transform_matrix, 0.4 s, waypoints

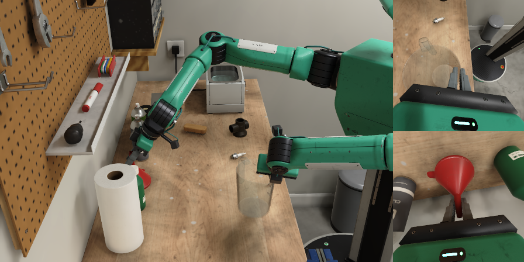R 702 -574 94, 41 -40 -82, 70 71 1, 17. L 484 -146 129, -47 -40 -79, -56 82 -8, 6. Camera 1367 448 906, -59 -62 -51, -71 70 -3
right matrix: -0.577 0.705 0.413 0.702 0.579 0.710 -0.401 -0.574 -0.576 0.008 -0.818 0.094; gripper: 0.017
left matrix: -0.677 -0.564 -0.472 0.484 -0.407 0.822 -0.399 -0.146 0.613 -0.078 -0.786 0.129; gripper: 0.006

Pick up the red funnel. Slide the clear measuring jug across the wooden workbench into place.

right matrix: -0.576 0.704 0.415 0.702 0.578 0.710 -0.402 -0.574 -0.578 0.008 -0.816 0.121; gripper: 0.000
left matrix: -0.664 -0.594 -0.455 0.519 -0.430 0.800 -0.417 -0.143 0.612 -0.081 -0.787 0.152; gripper: 0.000
